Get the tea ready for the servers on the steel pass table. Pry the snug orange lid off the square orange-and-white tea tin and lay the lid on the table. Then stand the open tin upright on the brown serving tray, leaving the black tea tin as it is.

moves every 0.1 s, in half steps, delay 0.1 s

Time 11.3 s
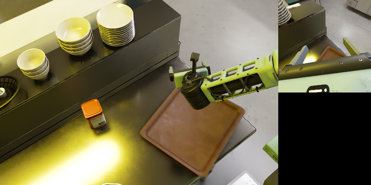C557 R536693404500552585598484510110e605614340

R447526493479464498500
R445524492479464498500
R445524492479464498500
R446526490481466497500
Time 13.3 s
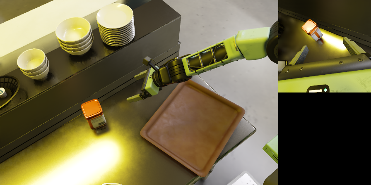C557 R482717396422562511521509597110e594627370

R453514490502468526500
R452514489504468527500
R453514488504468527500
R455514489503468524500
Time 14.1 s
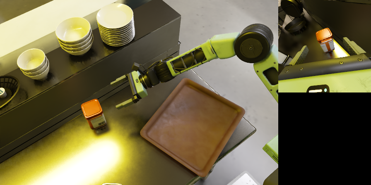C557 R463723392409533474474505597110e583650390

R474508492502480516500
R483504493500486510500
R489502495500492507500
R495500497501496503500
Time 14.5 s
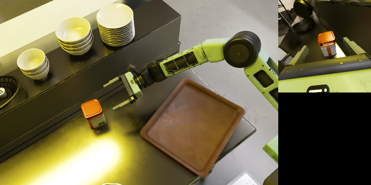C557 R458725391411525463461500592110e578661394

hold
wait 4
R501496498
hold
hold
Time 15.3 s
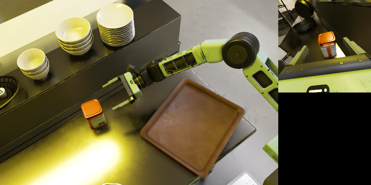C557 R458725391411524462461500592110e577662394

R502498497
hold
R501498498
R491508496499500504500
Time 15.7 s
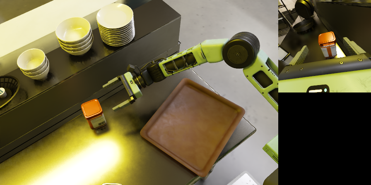C557 R458725391411524462461500592110e578662394

R477524492497500508500
R456542483495500514500
R437556475491500520491
R433558471491502520500
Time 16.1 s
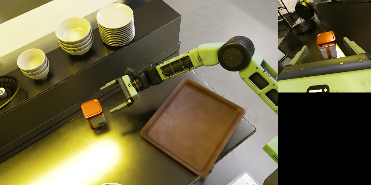C557 R453729390410519461461500592110e574669395

R441544477493502517500e458600494
R456524480495502514500
R470516487496500509500
R482506490498500506500
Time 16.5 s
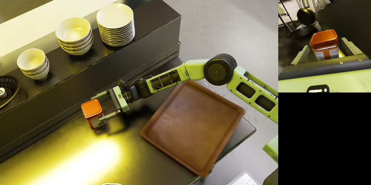C557 R441739385408506461461500592101e566688394

hold
hold
hold
R501498498500500500464
hold
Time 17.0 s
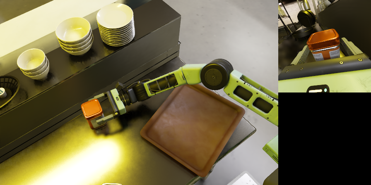C557 R439740384408503461461500592101e564692393

hold
hold
hold
hold
hold
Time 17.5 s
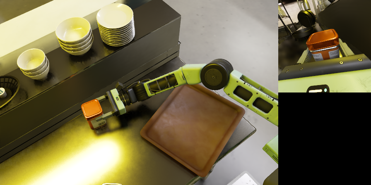C557 R439740384408503461461500592075e564692393

hold
R501502498
R501504498
R501506498502500497500
R501508498503500492500
R501510498507500486500
R503512499509500480500
R503512499511502476500
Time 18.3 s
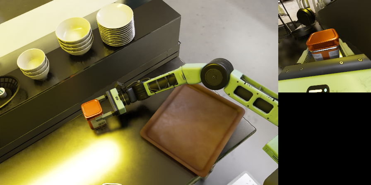C557 R439740384408508461461500592075e563691392

R503514499511502476500
R503514499510500475500
R503514499511500476500
R504514498511500476500
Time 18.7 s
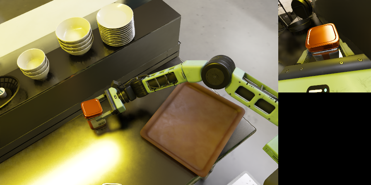C557 R439740384410522462461500592075e562684389

R504514498511502476500
hold
R503514499505500489500
hold
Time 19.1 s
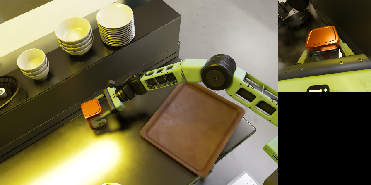C557 R439741384413533463461500592075e561679385

hold
hold
R504506498500500500500
R506502499498500506525
R506500499
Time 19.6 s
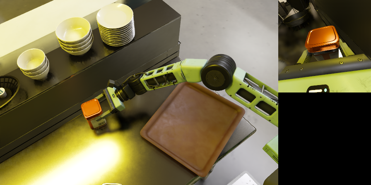C557 R439741384413532463461500592075e561679385

hold
R501502498
hold
hold
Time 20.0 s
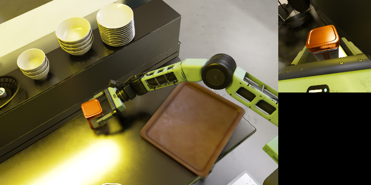C557 R440741384412530463461500592100e562679386

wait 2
R499494497503500492500
R498490496506500485500
R494486494510500475500
R494486494513500470500
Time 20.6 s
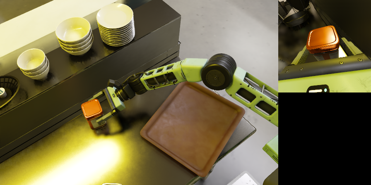C557 R439740384414535463461500592100e561677384

R493482493514500468500
R493482496514500468500
R493482496514500468500
R495482497514502468500
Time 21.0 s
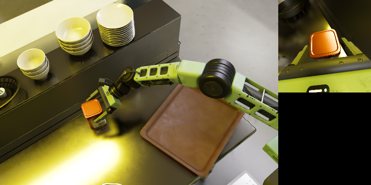C557 R438738383424556467460500592100e556672372

R496484495512502472500
R499488494508500477500
R499492497507500483500
R499492497505500489500
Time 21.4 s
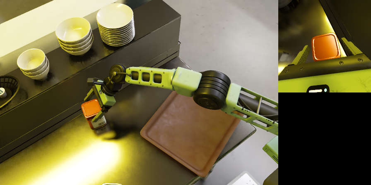C557 R437735383436572473461500592100e551676364

hold
hold
R502498497
hold
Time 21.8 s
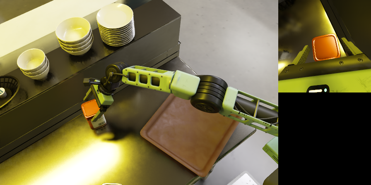C557 R437734383440576474461500592100e549679363

hold
R501498498500500500475
hold
hold
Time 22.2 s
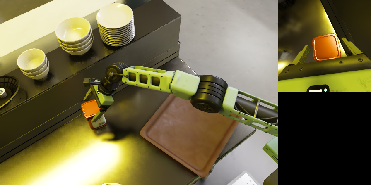C557 R437734383440575474461500592100e549679363

hold
hold
hold
hold
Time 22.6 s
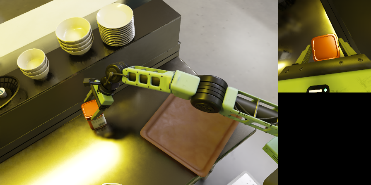C557 R437734383440576474461500592082e549679363

hold
R501498498500500500490
hold
hold
R501490498
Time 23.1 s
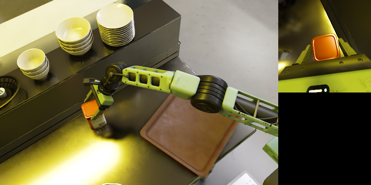C557 R437734383440576474461500592082e549679363

R501480498
R501468498
R501462498
R501460498
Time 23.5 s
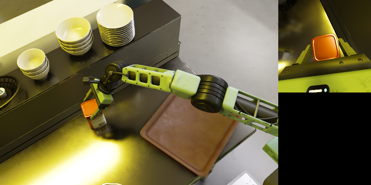C557 R437731383440576474461500592082e550678363

R501466498
R501480498
hold
hold
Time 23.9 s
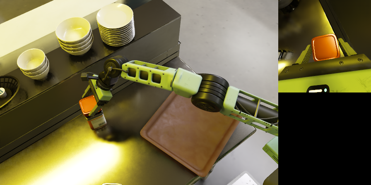C557 R437725383440576474461500592082e550677363

R509496480
R518496459
R528494434
R537498421
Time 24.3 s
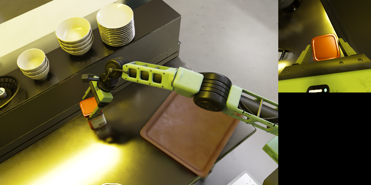C557 R438725379440575474461500592082e551671360

R542500405e534410450
R543510401
R540534411
R534560421
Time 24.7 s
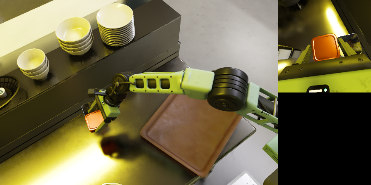C557 R446725362439575474461500592082e557653350

R524586451
R512600472
R506598492
R503584495
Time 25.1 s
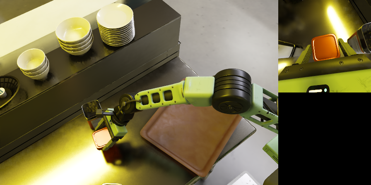C557 R450741351440576474461500592082e557653348

R503564499
R501550498
R500534500
R502524501
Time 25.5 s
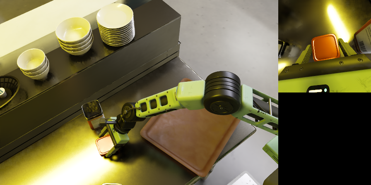C557 R451755350440576474461500592082e553660351

R501514498
R501508498
R501504498
hold
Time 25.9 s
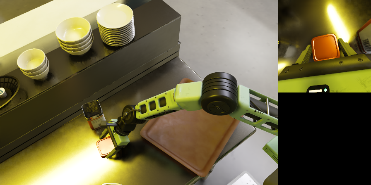C557 R451759351440575474461500592082e553663353

hold
R501498498
hold
hold
hold
R501498498500500500519
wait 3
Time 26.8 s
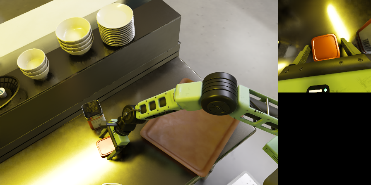C557 R451759351440575474461500592101e553663353

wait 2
R501480498
R501460498
R501434498
R503418499
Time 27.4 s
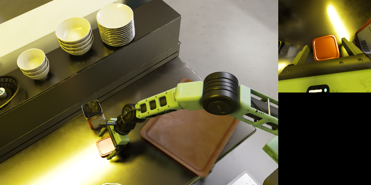C557 R451756351440575474461500592101e553661352

R503404499
R502398501
R497400519
R492410540
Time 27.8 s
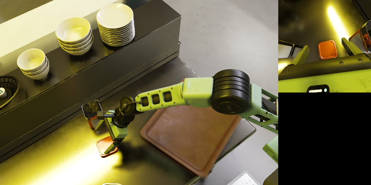C557 R451738351440575474461500592101e558652347

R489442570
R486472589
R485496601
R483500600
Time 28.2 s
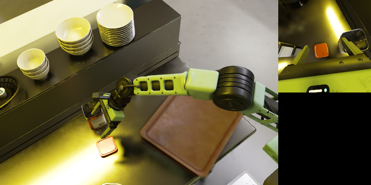C557 R448726363440576474461500592101e558652350

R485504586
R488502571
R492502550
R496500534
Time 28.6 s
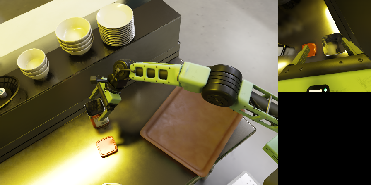C557 R445727381440576474461500592101e555662360

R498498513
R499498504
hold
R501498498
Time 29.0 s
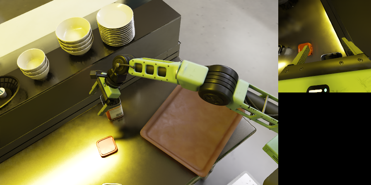C557 R444727386440576474461500592101e554666362

hold
R506498502
R516500508500502500500
R531504518
R547510527500504500500
